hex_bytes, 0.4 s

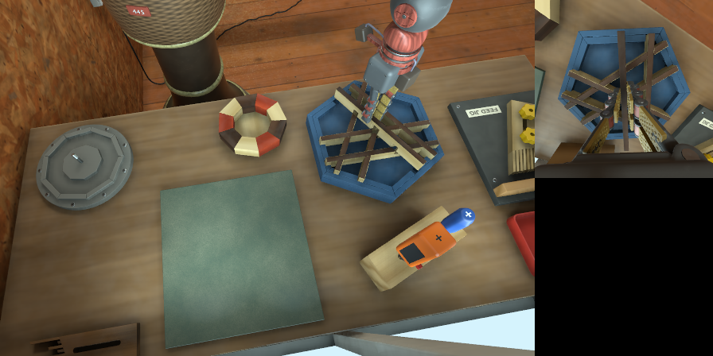R 217 607 428, 1 100 1, 77 -2 63, 11. Camera 702, -2 91 41, 100 2 0

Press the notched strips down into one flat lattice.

7FC800875800800800FFA
